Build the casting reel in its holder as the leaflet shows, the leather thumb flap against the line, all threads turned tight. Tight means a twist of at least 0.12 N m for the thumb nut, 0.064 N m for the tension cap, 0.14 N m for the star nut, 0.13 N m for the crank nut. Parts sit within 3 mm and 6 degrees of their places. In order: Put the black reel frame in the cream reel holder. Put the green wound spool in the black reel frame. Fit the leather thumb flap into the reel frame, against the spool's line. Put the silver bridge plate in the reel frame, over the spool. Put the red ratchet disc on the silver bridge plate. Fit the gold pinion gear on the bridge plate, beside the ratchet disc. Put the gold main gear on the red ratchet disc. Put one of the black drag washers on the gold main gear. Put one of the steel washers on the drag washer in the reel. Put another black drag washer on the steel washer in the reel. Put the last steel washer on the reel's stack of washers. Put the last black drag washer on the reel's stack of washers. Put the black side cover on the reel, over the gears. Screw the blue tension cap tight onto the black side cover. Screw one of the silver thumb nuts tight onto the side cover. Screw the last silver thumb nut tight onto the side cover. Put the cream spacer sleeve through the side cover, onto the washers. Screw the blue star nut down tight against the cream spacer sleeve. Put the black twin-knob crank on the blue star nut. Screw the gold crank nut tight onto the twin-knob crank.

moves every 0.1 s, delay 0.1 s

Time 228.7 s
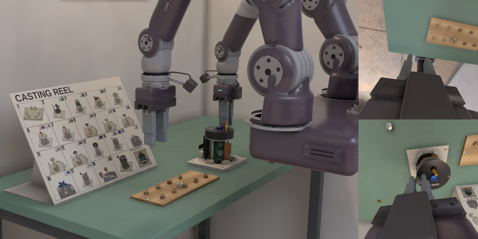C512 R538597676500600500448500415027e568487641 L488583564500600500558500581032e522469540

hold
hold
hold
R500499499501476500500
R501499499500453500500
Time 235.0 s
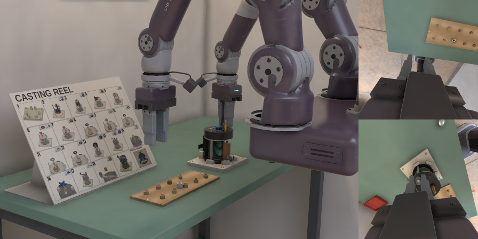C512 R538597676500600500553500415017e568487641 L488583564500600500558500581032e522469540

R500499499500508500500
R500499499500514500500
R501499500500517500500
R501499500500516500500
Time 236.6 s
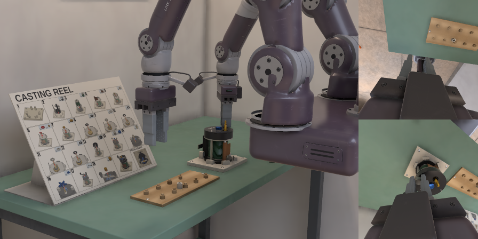C512 R538597676500600500507500400016e568487641 L488583564500600500558500581032e522469540

R501499500500515500500
R500499500500518500500
R500499500500517500500
R500499500501511500500
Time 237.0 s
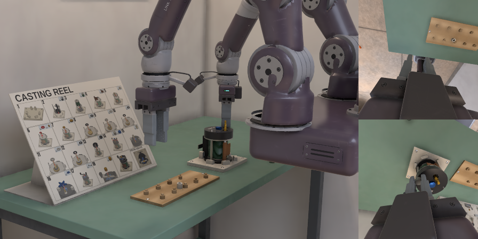C512 R538597675500600500489500401017e568487641 L488583564500600500558500581032e522469540

hold
hold
R501499500500501500510
R501499500500501500509
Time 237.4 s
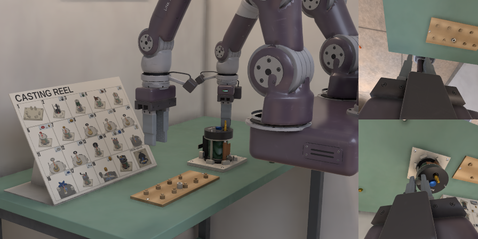C512 R538597675500600500483500401017e568487641 L488583564500600500558500581032e522469540

hold
hold
R501498499
R500493499
R501487499500497500506
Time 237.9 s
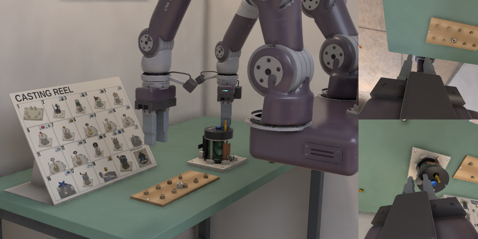C512 R538597676500600500482500402026e568487641 L488583564500600500558500581032e522469540

R504485498500481500500
R509487498500464500500
R516492498500455500500
R521497497500453500500
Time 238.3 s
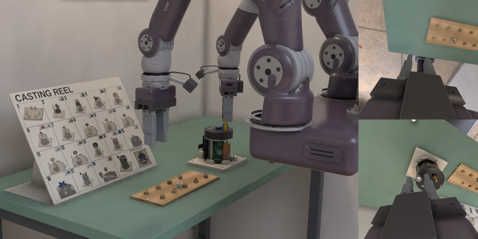C512 R539592676500600500508500400032e570483639 L488583564500600500558500581032e522469540

R523501497499452500500
R522504498499452500500
R523507497500452500500
R523509497500452501500
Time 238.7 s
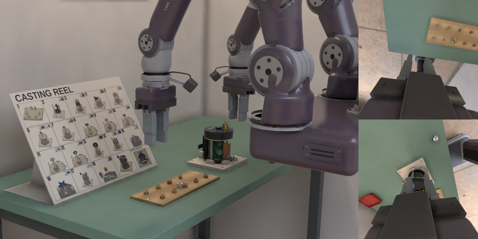C512 R548592675500600500570500428032e575481639 L488583564500600500558500581032e522469540

R522510497500452500500
R521511497500452500500
R519511498500453500500
R519512498500453500500
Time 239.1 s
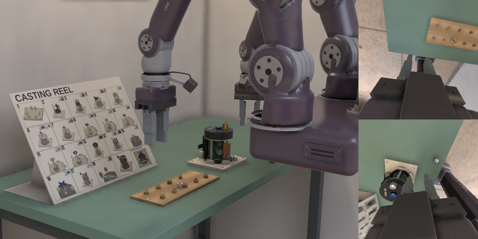C512 R557596674500600500599500490032e578481641 L488583564500600500558500581032e522469540

R519514497500452500500
R519515497500452500500
R519517497500451500500
R519518498500451500500
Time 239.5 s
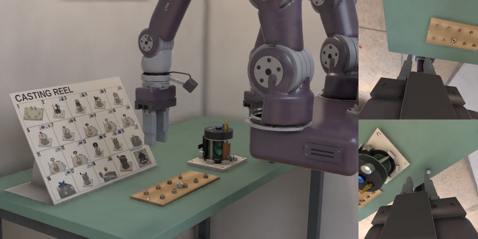C512 R565602673500600500584500555032e581484644 L488583564500600500558500581032e522469540

R519519497500452500500
R516518498501454501500
R513520497501463500500
R510519498501475500500
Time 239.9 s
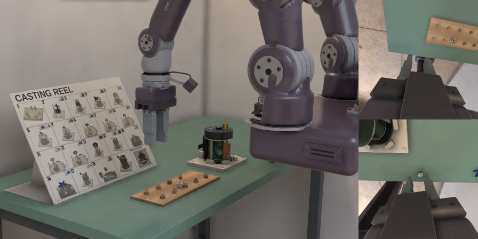C512 R572611672500600500530501595032e584489648 L488583564500600500558500581032e522469540

R506516498500488500500
R502511500500496500500
hold
R500501499
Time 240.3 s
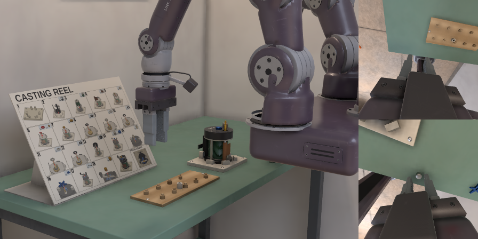C512 R575618672500600500507500600032e584495652 L488583564500600500558500581032e522469540

hold
hold
hold
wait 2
R501500499500492500500
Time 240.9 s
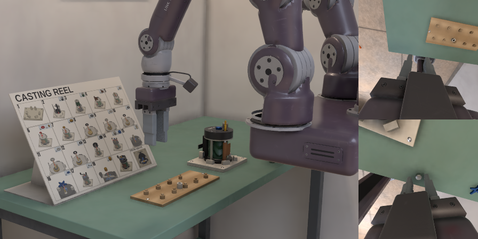C512 R575618672500600500507500600032e584495652 L488583564500600500558500581032e522469540

R501501499500483500500
R501503499500472500500
R501505499500464501500
R501509499500471501500
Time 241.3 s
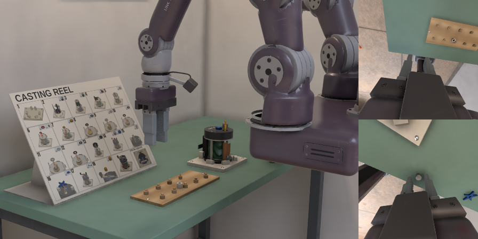C512 R575619672500600500484500599032e583496652 L488583564500600500558500581032e522469540

R501512500501484500500
R501512499501494500500
R501509499500498500482
hold
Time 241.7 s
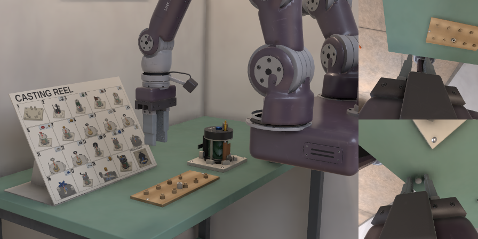C512 R575624672500600500457500590032e583500654 L488583564500600500558500581032e522469540

hold
R501500498500500500495
hold
hold
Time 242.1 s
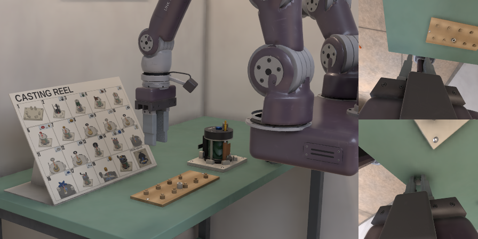C512 R575625672500600500456500590017e583501655 L488583564500600500558500581032e522469540

R500495499500499500500
R500487499500495500500
R497475499500487500500
R492465496500478500500
R484456494500469500500
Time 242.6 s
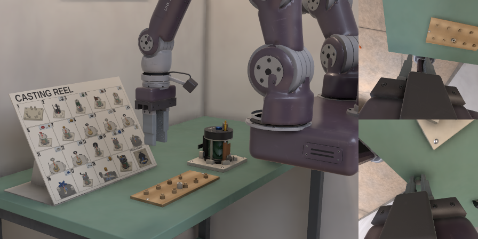C512 R575620672500600500448500586017e583496653 L488583564500600500558500581032e522469540

R475450492500464501500
R467450490499462500500
R462453489499460500500
R457459488499458500500
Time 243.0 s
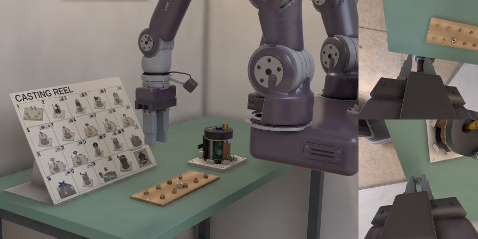C512 R565601670500600501414500552017e581482641 L488583564500600500558500581032e522469540

R454467487499457501500
R450476486499456501500
R448486485499457501500
R452498485499463501500
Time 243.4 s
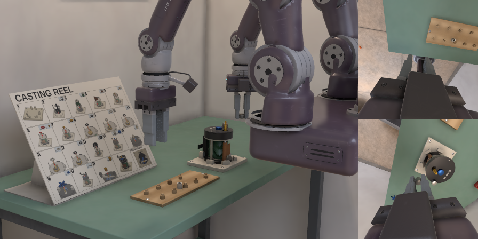C512 R546587665500600501400500493017e575476632 L488583564500600500558500581032e522469540

R459507488499469501500
R470513491500478501500
R480517494500486501500
R490515497500493501500
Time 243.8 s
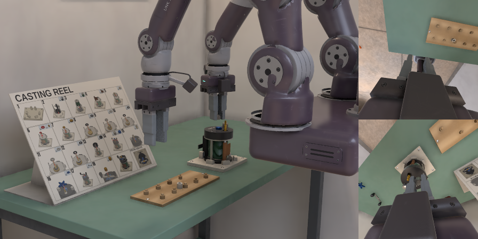C512 R529589660501600500413501450017e565480630 L488583564500600500558500581032e522469540

R497510499
R501505499
hold
hold
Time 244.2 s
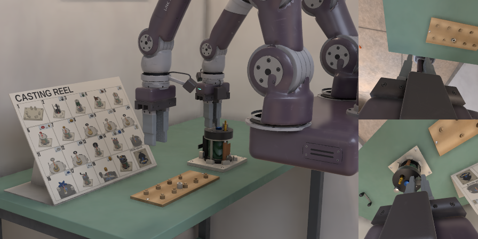C512 R526594659500600500417500445017e562484632 L488583564500600500558500581032e522469540

hold
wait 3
R500502500
R499505500
R500506499
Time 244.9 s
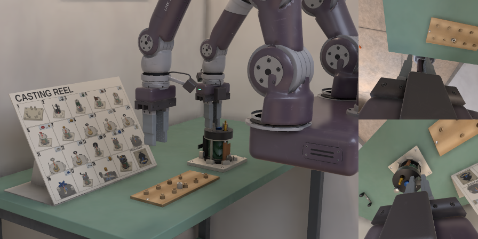C512 R526594659500600500417500445017e562484632 L488583564500600500558500581032e522469540

R500505499
hold
R501500500
hold
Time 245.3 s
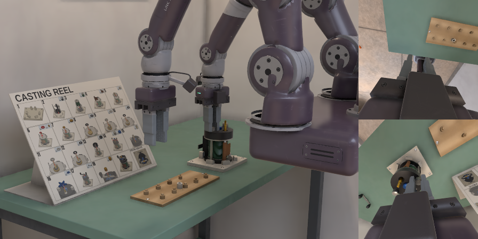C512 R526597659500600500417500445017e561486632 L488583564500600500558500581032e522469540

hold
R500500500
hold
hold
R500501500500524500500
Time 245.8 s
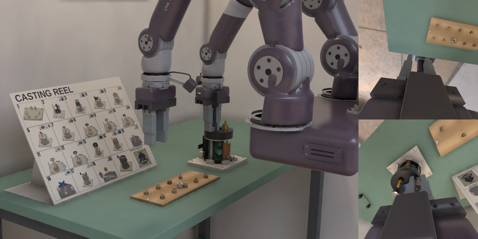C512 R526597659500600500417500445017e561486632 L488583564500600500558500581032e522469540

R500501500500549500500
R500501500501561500500
R500501500501561500500
R500501500500561500500
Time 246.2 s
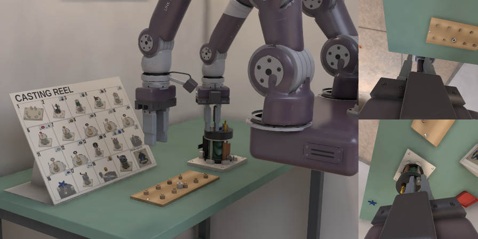C512 R526597659500600500400500496017e561486633 L488583564500600500558500581032e522469540

R500501500500561500500
R500501500500561499500
R500501500500561499500
R500501500500561500500
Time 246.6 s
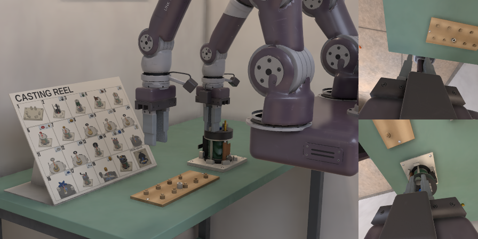C512 R526597659500600500433500574017e561486633 L488583564500600500558500581032e522469540

R500501500501561500500
R500501500501561499500
R500501500500562500500
R500501500500562500500
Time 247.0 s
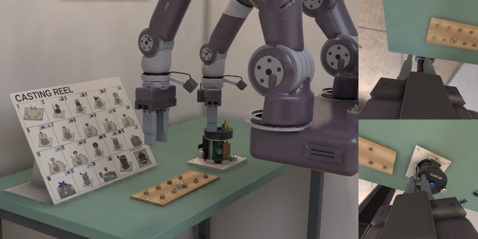C512 R526597659500600500513500599017e561486632 L488583564500600500558500581032e522469540

R500501500500561500500
R500501500501561500500
R500501500501560500500
R500501500500561500500
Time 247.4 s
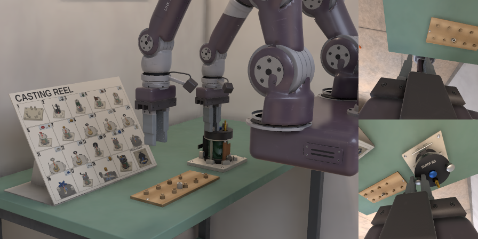C512 R526597659500600500585500553017e561486632 L488583564500600500558500581032e522469540

R500501500500561500500
R500501500501561500500
R500501500501561500500
R501501500500561500500
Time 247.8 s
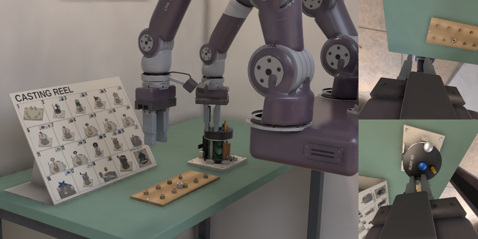C512 R526597659500600500595500469017e561486632 L488583564500600500558500581032e522469540

R501501500500560500500
R500501500500561500500
R500501500501561499500
R500501500501562499500
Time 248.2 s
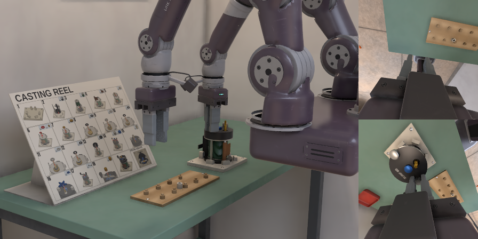C512 R526597659500600500538500407017e561486633 L488583564500600500558500581032e522469540

R500500500500558500500
R501499500500537500500
R501498500
R500498500501503500500
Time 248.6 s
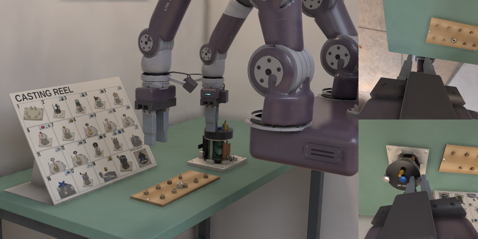C512 R526597659500600500465500406017e561486633 L488583564500600500558500581032e522469540

hold
hold
hold
R501498499500500500510
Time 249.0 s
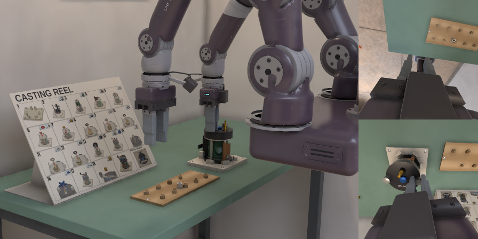C512 R526597659500600500462500407017e561486632 L488583564500600500558500581032e522469540

R501498499500500500506
R501499499500496500500
R501499500500477501500
R501499500500456501500
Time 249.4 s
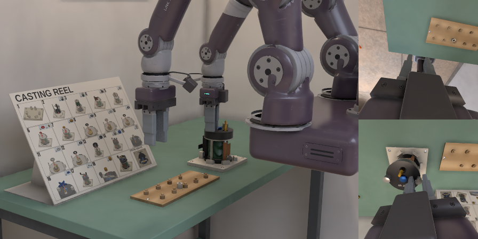C512 R526597659500600500464500407023e561486632 L488583564500600500558500581032e522469540

R501499499500445500500
R501499499500444500500
R501499499499442500500
R501499499499443500500
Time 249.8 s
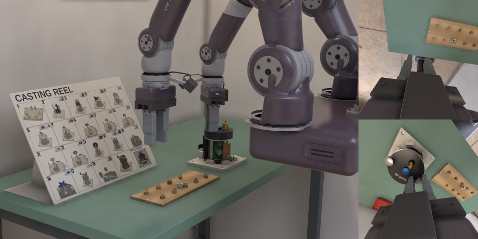C512 R526597659500600500534500406023e561485632 L488583564500600500558500581032e522469540

R501499499500443501500
R501499499500443501500
R501499500500443500500
R501499500499444500500
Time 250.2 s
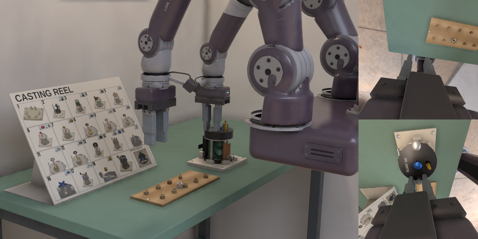C512 R526596659500600500592500462023e561485632 L488583564500600500558500581032e522469540

R500499499499443500500
R500499499500443501500
R501499499500442501500
R501499500500443500500
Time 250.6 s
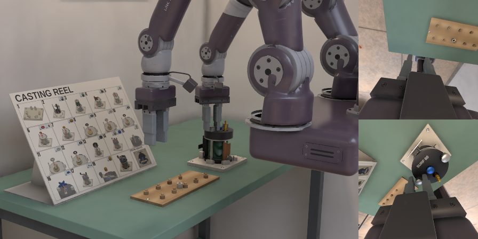C512 R526596659500600500591500542023e561485632 L488583564500600500558500581032e522469540

R501499500500443500500
R501499499500443500500
R501499499500443500500
R501499499500442500500
